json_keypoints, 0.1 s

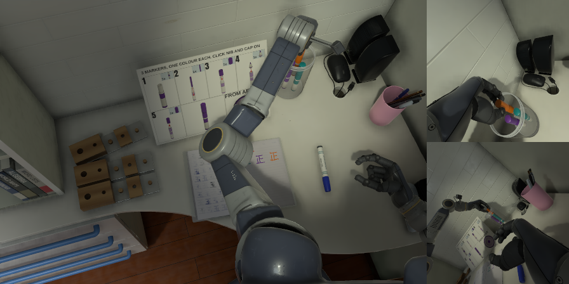R 412 -7 145, 0 100 1, 100 0 -4, 31, tips 15 24 125, 24 70 126, 7 70 126, -10 40 66, -22 39 59. L 712 205 194, 5 -3 -100, -98 17 -6, 11, tips 15 -33 125, 25 -59 126, 6 -59 125, -10 -43 56, -22 -41 51. Base. Camera -11 294 1132, 38 8 -92, 24 -97 1
{"right": {"points": [411.4, -127.2, 143.2, 386.2, -7.2, 145.8, 436.9, -7.2, 144.0], "thumb": [14.9, 24.1, 124.7], "index": [24.1, 69.8, 126.0], "middle": [6.6, 69.6, 125.7], "ring": [-10.0, 40.0, 65.9], "little": [-21.6, 39.0, 59.5]}, "left": {"points": [705.9, 208.5, 314.2, 697.0, 207.4, 193.6, 727.3, 202.1, 195.3], "thumb": [15.0, -33.1, 124.8], "index": [24.7, -59.4, 126.1], "middle": [5.9, -58.7, 125.1], "ring": [-9.7, -43.2, 56.2], "little": [-21.8, -41.4, 50.9]}, "base": [0.0, 0.0, 0.000]}

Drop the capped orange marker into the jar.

{"right": {"points": [411.5, -127.2, 143.0, 386.1, -7.2, 145.8, 437.2, -7.3, 144.1], "thumb": [15.1, 24.1, 124.7], "index": [24.1, 70.8, 126.0], "middle": [6.6, 69.6, 125.6], "ring": [-10.1, 40.4, 65.6], "little": [-21.0, 39.1, 58.8]}, "left": {"points": [706.2, 208.1, 302.6, 702.7, 206.2, 182.3, 722.4, 202.7, 183.4], "thumb": [17.5, -43.2, 122.2], "index": [22.6, -50.9, 123.3], "middle": [6.0, -57.5, 124.9], "ring": [-9.8, -43.3, 56.1], "little": [-21.8, -41.4, 51.1]}, "base": [-0.1, 0.1, 0.000]}
